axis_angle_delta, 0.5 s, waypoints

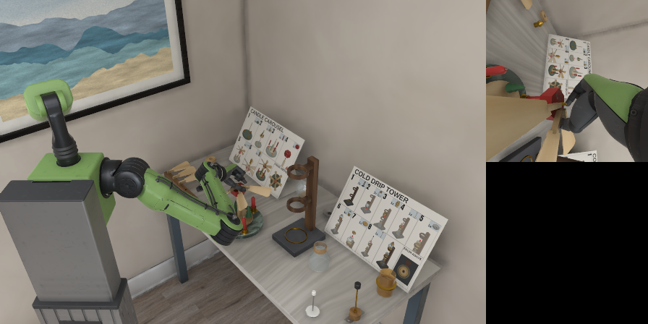R 451 -478 946, 3 -70 -71, 100 -3 8, 18, tips 15 24 124, 15 69 125, 7 44 69, -10 41 63. Base. Camera -1039 -594 2052, 83 6 -55, 5 -100 -4

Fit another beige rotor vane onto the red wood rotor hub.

position: 0.8 -0.7 1.6; rotation: 0.06 0.50 -0.86 7.6; gripper: 1.6; thumb: 0.1 0.1 0.1; index: 0.0 -0.2 0.1; middle: -0.1 0.0 0.3; ring: 0.0 0.0 0.1
